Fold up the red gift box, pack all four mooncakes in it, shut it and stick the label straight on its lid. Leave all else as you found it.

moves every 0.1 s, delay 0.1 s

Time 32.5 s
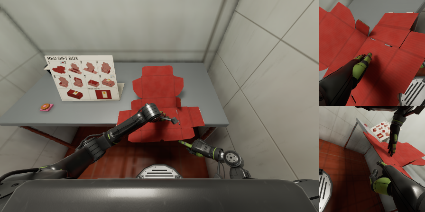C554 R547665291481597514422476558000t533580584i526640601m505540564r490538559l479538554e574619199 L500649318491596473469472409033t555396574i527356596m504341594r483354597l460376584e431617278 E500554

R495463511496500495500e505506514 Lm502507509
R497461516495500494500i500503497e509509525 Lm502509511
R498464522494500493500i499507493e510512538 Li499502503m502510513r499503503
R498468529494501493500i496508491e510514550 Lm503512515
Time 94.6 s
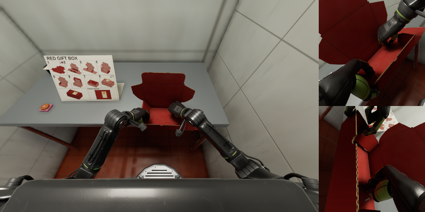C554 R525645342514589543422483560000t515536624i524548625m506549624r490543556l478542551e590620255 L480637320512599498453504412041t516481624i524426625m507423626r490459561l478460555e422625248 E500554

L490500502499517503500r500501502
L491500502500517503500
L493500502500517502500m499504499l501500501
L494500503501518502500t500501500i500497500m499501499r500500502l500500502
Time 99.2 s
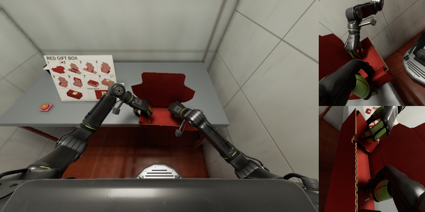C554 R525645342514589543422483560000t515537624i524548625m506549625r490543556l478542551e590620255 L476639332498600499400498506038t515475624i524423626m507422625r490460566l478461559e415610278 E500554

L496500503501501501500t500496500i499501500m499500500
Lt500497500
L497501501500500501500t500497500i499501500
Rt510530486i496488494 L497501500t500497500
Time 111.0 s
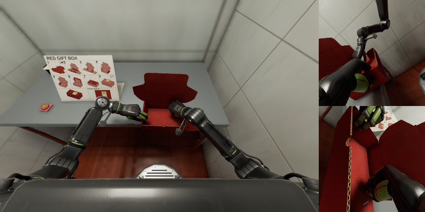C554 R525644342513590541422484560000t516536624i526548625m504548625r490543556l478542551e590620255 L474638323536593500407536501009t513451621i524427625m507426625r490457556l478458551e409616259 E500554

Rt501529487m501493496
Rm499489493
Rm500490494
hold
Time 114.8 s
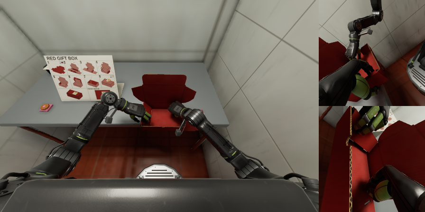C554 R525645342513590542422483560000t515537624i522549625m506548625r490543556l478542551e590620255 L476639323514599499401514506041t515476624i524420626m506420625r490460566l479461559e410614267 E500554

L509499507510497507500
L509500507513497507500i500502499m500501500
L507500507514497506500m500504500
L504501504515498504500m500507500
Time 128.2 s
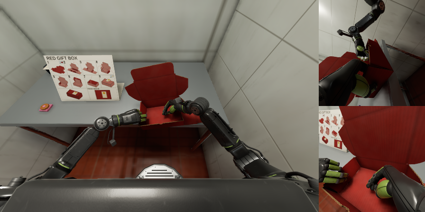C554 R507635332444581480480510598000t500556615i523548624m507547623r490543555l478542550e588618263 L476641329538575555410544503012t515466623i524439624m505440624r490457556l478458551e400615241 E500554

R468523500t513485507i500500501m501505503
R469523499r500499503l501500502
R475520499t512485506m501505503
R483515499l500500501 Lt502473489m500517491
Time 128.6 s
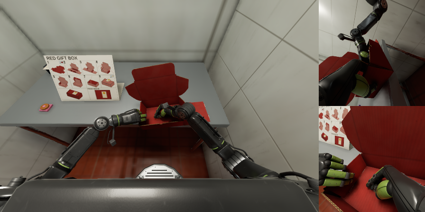C554 R494645332444581480481510598000t501554615i523548625m508548624r490541560l479541554e578621263 L476641329538575555410543503012t514466623i524439624m506439625r490457556l478458551e400615241 E500554

R489509499t512490505i499498499m501503501r500500501 Lm499519490
R495504499t513502502i498493497m500497498 Lt504475490m498521489
Rt514513496i496488494m498491494r500500499l500500499
R500502498499500500500t515515494i497489494m498489493r499501498l500501498 Lt508473489m505520489
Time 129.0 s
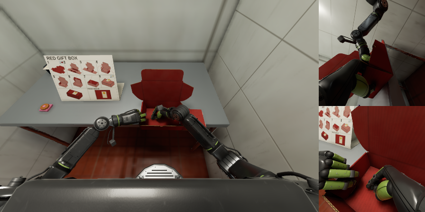C554 R491646332444580481481509598000t500555614i522541622m506549624r490541560l478541554e575622263 L476642329537575555410543503012t510466623i524440624m500438625r490457556l478458551e400615241 E500554

Rt516514495i498495497m499488492r500501497
Rt520516495l500501498
R503504498t521514495m503490495r500501498l500501498 Lt503474489m494520488
R502503498t517511497i500502501m501491496 Lt503479492i498505498m494518490
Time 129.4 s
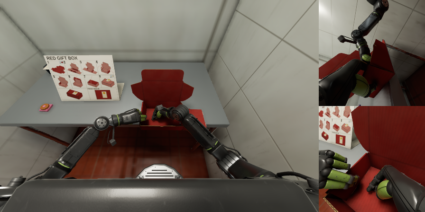C554 R491646332444580481481510598000t496555614i520535619m503548623r490543557l478542551e575622264 L476641329537575555410543502011t514466623i524440624m508438625r490457556l478458551e400615241 E500554

R502503498t516504501i502507503m503495498r500499501l501499501 Lt504481493m497518490
R502503498t518493507i503514506m504504501r500498507l501498505 Lt507477491i499506497m502519489
R500501498t515484508i503516505m502509502r500498505 Lt507474489i499509497m500520488
R499500499t512484509i503513504l500499503
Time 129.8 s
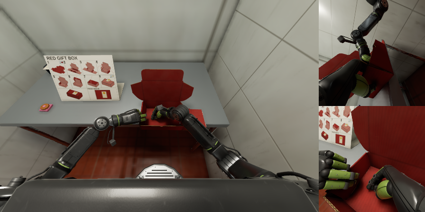C554 R491646332444581480481510598000t499553616i522549624m507550624r490541562l479540555e575622264 L476642329537575555410543503012t512466623i524440624m503438625r490457556l478458551e400615241 E500554

R498500499t512485508r500500502l500500502 Lt508473489
R499499498t511485507m500506502l500500502 Li499507498m505519489
R499499498i500501500r500500502
R500499498t511485506r500500502l500500502
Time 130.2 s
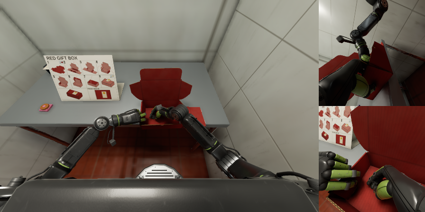C554 R490646332444581480481510598000t504544620i524556626m507555626r490541564l478540557e575622264 L476642329537575555410543503011t512466623i524440624m499440625r490457556l478458551e400615241 E500554

R500499498t508492503r500500502
Rt505497501 Li498509496
Rt504499501l501499501
hold
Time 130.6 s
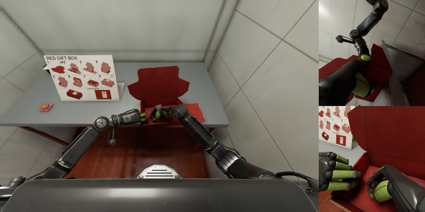C554 R490646332444581480481510598004t514536623i524556626m506556625r490541566l478540559e574622264 L476642329537575555410543503011t512466623i523440624m500440625r490457556l478458551e400615241 E500554

Rt501501500m500501500
Rt501501501
R500500499
R498500499 Lt507473488m505519488
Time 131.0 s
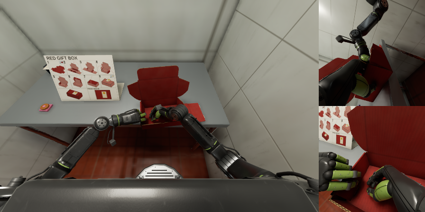C554 R490646332444581480481510598004t515537624i524556626m506555625r490541566l479539560e574622264 L476642329537575555410543503011t513466623i523440624m500440625r490457556l478458551e400615241 E500554

R496500499
R495500499
R495499499 Lt503475489i498511496m498519489
R495499499
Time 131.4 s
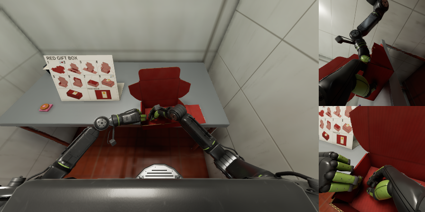C554 R487646332444581480481511598003t515537625i524556626m506555625r490541566l479539560e572623264 L476641329537575555410543502011t516465623i523439624m509439625r490457556l478458551e400615241 E500554

R495499499m500502501
R496499499
R496499499
R496499499
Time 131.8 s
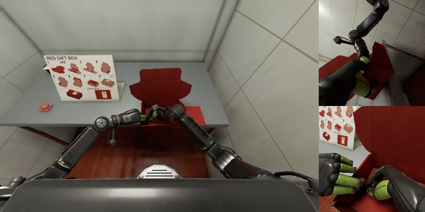C554 R485646332444581480481510598004t515537625i524556626m506556625r490541566l479539560e571623265 L476641329538575555410544502010t516465623i523440624m510439625r490457556l478458551e400615241 E500554

R496499499m500501501
R496499499
R496499499m500501501e500498504 Li498509497
R496499500e503497506
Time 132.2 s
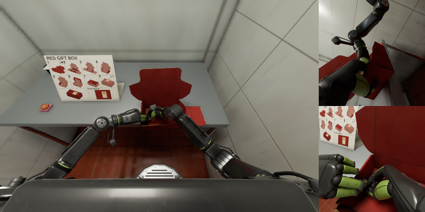C554 R483646332444581480481511598003t515537625i524556625m506556625r490541566l479539560e570623266 L476641329537575555410543502010t516465623i523440624m510439625r490457556l478458551e400615241 E500554

R496499500e503497507
R495499499e501498505
R495499498e498499502
R494499498e496500501
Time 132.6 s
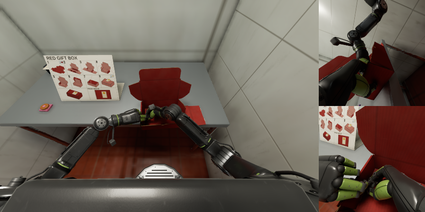C554 R482646332444581480481511598002t515537625i523554625m506555625r490541566l479539560e570621268 L475641329537575555410543502010t516465623i523440624m510440624r490457556l478458551e400615241 E500554

R493499498i501503501e495500501
R492499498500500501500i502504501e494501501
R491499498 Li499507498m495518489
R491499497i502506502m500504502
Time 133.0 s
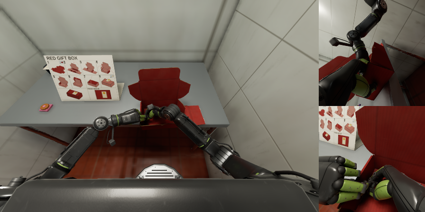C554 R481646333445581481482511598001t515537625i523552624m506554625r490541566l479539560e569621269 L475641329537575555410543502009t516466623i523442624m510441624r490457556l478458551e400614241 E500554

R491498497i502507503
R491499497i503509503 Li499504498
R491499496
R491499496i503511503m501504502
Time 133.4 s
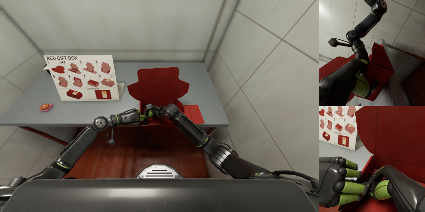C554 R480646333445581481482510598001t515537625i523551624m506555625r490541566l479539560e568621269 L474641329536575555410543502009t516466623i523443623m510442623r490457556l478458551e400614241 E500554

Ri503512504
Ri504512504m501505503
Ri504513504m500505502
Ri504514504
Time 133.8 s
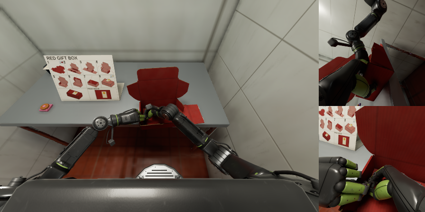C554 R479646333445581481482511598002t515537625i523552624m507556625r490541566l479539560e568621269 L474641329536575555409542502009t516467623i523443623m509443623r490457556l478458551e399614241 E500554

R492499496i505515504
R491499495 Lt503473489i500502499
R490499494i505516504m500504502
R488499493i505516504
R487499493i505516504 Lt503471487i499508497m496511495
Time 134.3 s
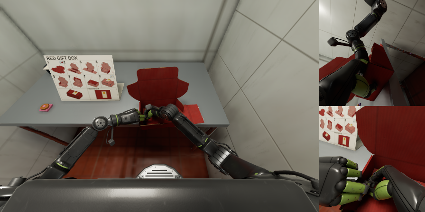C554 R479646333445581481482510598003t515537625i523553624m506557625r490541566l479539560e567622269 L474641329536575555409542502008t516467623i523443623m509443623r490457556l478458551e399614241 E500554

R487499492i506517504
R487499492m500502502
R487500492
Ri506516504m500500502
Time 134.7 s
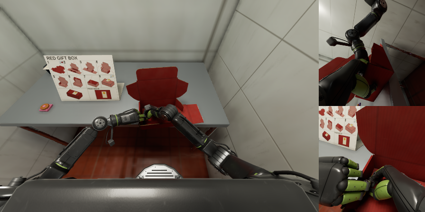C554 R479646332445582482483510598004t515537625i523555625m507558626r490541566l479539560e567622268 L474641329536575555409542502008t514468623i523445623m506444624r490457556l478458551e399614241 E500554

Rm500500501
Ri506517504
Ri507517504m500499501
hold
R488500493i507517503m499499500
Rm499499500
L510499499499500500500
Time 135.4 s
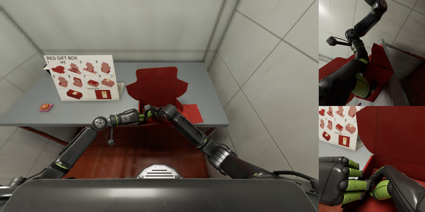C554 R478646332445582482483510598004t515537625i523555626m507558626r490541566l479539560e567622268 L473641329536575555409542502008t514468623i523446622m506444623r490457556l478458551e399614241 E500554

R489500493m499498500 L511499500497497505500
R490500493 L512499500497495508500i499505498
R491500493m499497499 L512499500497495509500
L512499501496495509500
